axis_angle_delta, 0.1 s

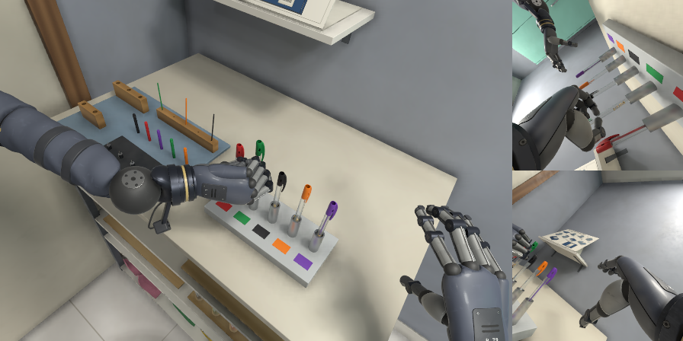R 542 -253 180, 68 60 -42, 31 28 91, 96, tips 15 -12 123, 21 106 124, 4 106 125, -13 107 122, -28 104 102. L 553 30 146, 99 6 -10, -6 100 0, 0, tips 18 -35 106, 19 -54 108, 6 -44 65, -10 -41 58, -21 -41 53. Base. Camera 214 -182 553, 58 38 -72, 61 -79 8

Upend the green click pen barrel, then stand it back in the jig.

right position: 0.0 0.0 0.0; thumb: 0.0 0.0 0.0; index: 0.0 0.0 0.0; middle: 0.0 0.0 0.0; ring: 0.0 0.0 0.0; little: 0.0 0.0 0.0
left position: 0.1 0.0 1.3; rotation: -0.24 0.57 0.79 0.1; thumb: 0.1 -0.4 -0.1; index: 0.1 0.3 -0.1; middle: 0.0 0.0 0.0; ring: -0.1 -0.1 -0.1; little: 0.0 0.0 0.0
base: 0.0 0.0 0.0
